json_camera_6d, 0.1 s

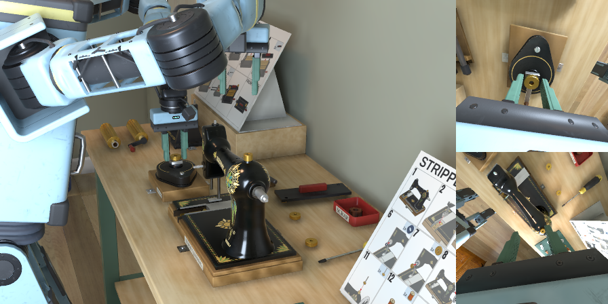R 21 -124 1310, 0 94 35, 99 4 -11, 50. L -133 7 1714, 1 93 36, -96 11 -27, 34. Base. Camera 696, 0 -94 -35
{"right": {"position": [0.021, -0.124, 1.310], "rotation": [0.114, -0.347, 0.931, 0.993, 0.042, -0.106], "gripper": 0.050}, "left": {"position": [-0.133, 0.007, 1.714], "rotation": [0.295, 0.343, -0.892, -0.956, 0.111, -0.273], "gripper": 0.034}, "base": [0.000, 0.000, 0.000]}

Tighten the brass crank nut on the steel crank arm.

{"right": {"position": [0.021, -0.125, 1.310], "rotation": [0.114, -0.348, 0.931, 0.993, 0.041, -0.107], "gripper": 0.050}, "left": {"position": [-0.133, 0.006, 1.713], "rotation": [0.684, 0.262, -0.681, -0.730, 0.247, -0.637], "gripper": 0.034}, "base": [0.000, 0.000, 0.000]}
